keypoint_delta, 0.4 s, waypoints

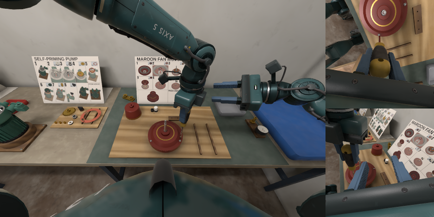R 191 246 332, -88 28 38, 29 -32 90, 50. L 80 308 277, 0 100 0, 54 0 84, 32. Base. Head 0 45. Camera 1337, 0 70 71, 100 0 0

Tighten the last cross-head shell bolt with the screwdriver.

R500500500 L500508498493500488507500512 B500500500
